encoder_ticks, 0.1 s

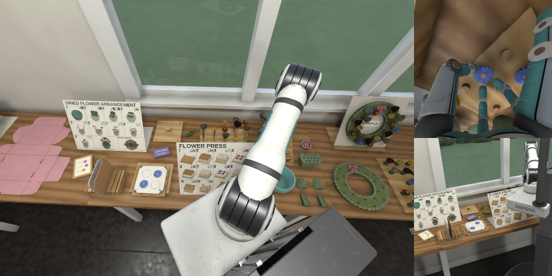R joints 59 61 87 0 32 82, 353 -497 37, 0 0 -100, -79 -62 0, 42, tips 0 -29 147, 112 -37 129, 17 24 147, -17 24 146, -113 -37 129. Torso joints 807. Base. Camera 3 146 943, 49 -30 -82, -52 -86 0
2725,2740,3040,2050,2408,2983,42,0,-29,147,112,-37,129,17,24,147,-17,24,146,-113,-37,129,807,0,0,2048

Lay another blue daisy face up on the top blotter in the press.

2724,2743,3039,2050,2406,2984,34,0,-24,147,112,-37,130,14,20,147,-14,20,146,-113,-37,130,807,0,0,2048
